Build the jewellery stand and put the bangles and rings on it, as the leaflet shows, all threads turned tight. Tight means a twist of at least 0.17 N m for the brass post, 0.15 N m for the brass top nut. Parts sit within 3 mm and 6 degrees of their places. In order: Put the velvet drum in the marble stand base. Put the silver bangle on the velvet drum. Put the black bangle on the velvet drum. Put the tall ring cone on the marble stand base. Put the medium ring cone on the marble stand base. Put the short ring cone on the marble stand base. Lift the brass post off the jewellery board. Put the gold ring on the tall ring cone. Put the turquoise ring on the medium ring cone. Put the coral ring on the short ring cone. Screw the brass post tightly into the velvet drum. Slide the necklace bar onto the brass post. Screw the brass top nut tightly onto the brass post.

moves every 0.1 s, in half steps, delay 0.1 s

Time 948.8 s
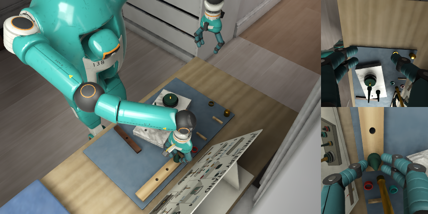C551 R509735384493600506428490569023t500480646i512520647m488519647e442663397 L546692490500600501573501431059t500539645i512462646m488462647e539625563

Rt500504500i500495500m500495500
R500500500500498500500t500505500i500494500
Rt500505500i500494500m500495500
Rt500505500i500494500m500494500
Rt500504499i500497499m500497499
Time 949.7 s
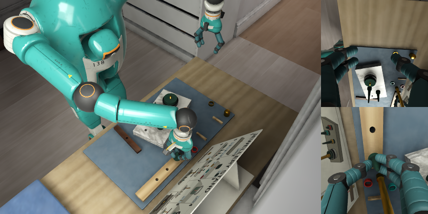C551 R509730385493600506428491569004t500489644i512509646m488511646e441660395 L546692490500600501573501431059t500539645i512462646m488462647e539625563

R461448540t500515493i500489496
R444460557i500490496m500487495
R433472569t500514494
R426482579t500513494i500491496m500488495
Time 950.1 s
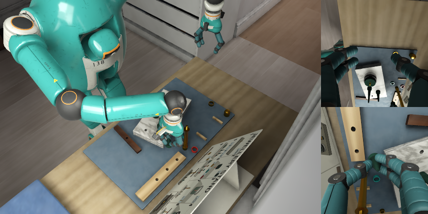C551 R498721397493600505428491569004t500489644i512509646m488511646e429659384 L546692490500600501573501431059t500539645i512462646m488462647e539625563

R423486585t500512494i500492496m500489495e451504469
R425494580t500512495i500493497m500489496
R438512568t500511495m500490496
R456526547501502501500
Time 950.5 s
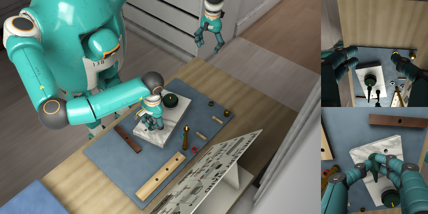C551 R484719412493600505428492569005t500489645i512509646m488511646e421660379 L546692490500600501573501431059t500539645i512462646m488462647e539625563

R478532526
R493528510
hold
R500504500
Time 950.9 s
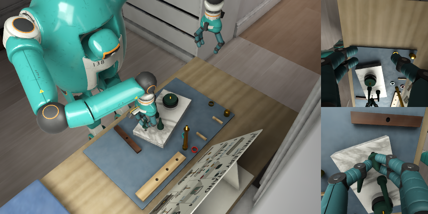C551 R480725417493600506428491569005t500489645i512509646m488511646e418665379 L546692490500600501573501431059t500539645i512462646m488462647e539625563

hold
hold
hold
R500500497503500500500
R499502493511500497500
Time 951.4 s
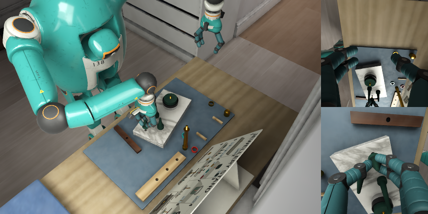C551 R480725417493600507428490569005t500489645i512509646m488511646e418665379 L546692490500600501573501431059t500539645i512462646m488462647e539625563

R499504490516500496500
R499506493
R501506499503500500500
R501508501
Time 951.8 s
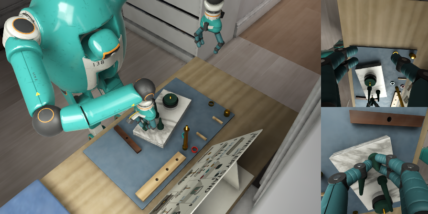C551 R479726416494599514428487568005t500489645i512509646m488511646e415666378 L546692490500600501573501431059t500539645i512462646m488462647e539625563

R500510500t500510496i500494498
R500512500
R500512500
R500510500
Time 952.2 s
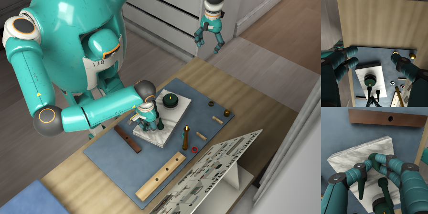C551 R480728416494599514428486568005t500488645i512509646m488511646e415667378 L546692490500600501573501431059t500539645i512462646m488462647e539625563

R500510500i500494498m500491496
R500510500t500509496i500495498
R500506500
hold
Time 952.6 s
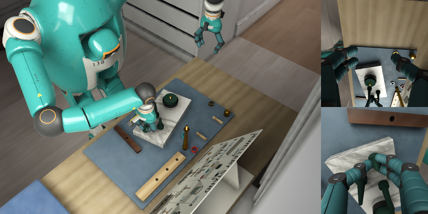C551 R479730416494599514428486568005t500488645i512509646m488511646e415668379 L546692490500600501573501431059t500539645i512462646m488462647e539625563

R500502500
hold
Rt500507497i500496498m500493497
R500502500500498500500t500503499i500498499m500497499
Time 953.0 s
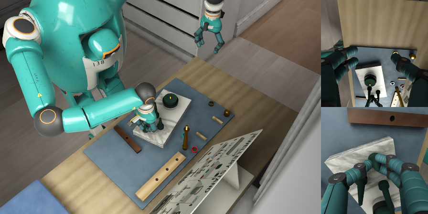C551 R480730416494599514428486568005t500488645i512509646m488511646e415668379 L546692490500600501573501431059t500539645i512462646m488462647e539625563

Rt500499500i500501500m500501500
R500500500t500498500i500502500m500502500
R501496499t500497500i500503500m500503500
R503476497t500496500i500504500m500504500
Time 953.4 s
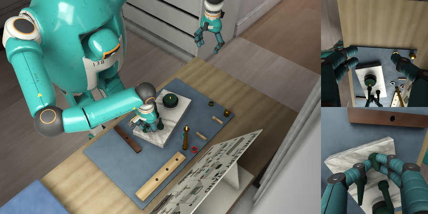C551 R480730416494599514428486568009t500487645i512511646m488514647e415668379 L546692490500600501573501431059t500539645i512462646m488462647e539625563

R509452495t500489500i500512500m500510500
R530434488497500500500t500491501m500508500
R556424477496500501500i500508501
R580420468496500501500t500498500
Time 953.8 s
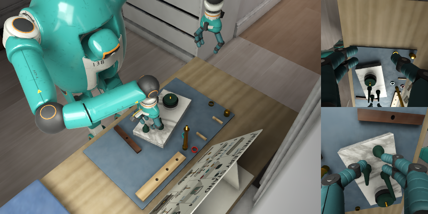C551 R486717413494599512428487568028t500477646i512522646m488522647e421661379 L546692490500600501573501431059t500539645i512462646m488462647e539625563

R594424460493500501500
R596430458493500501500
R594434460493500498500
R586452465493500498500
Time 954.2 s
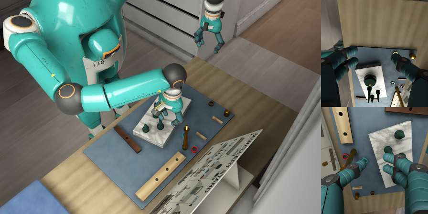C551 R504703404493599509428489568030t500476645i512523647m488523647e433652386 L546692490500600501573501431059t500539645i512462646m488462647e539625563

R573474469494500500500
R549502478
R523522489
R507520493
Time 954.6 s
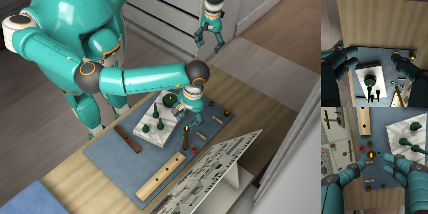C551 R518700399493600506428490569030t500476645i512523647m488523647e448645400 L546692490500600501573501431059t500539645i512462646m488462647e539625563

hold
R500502500
hold
R500502500
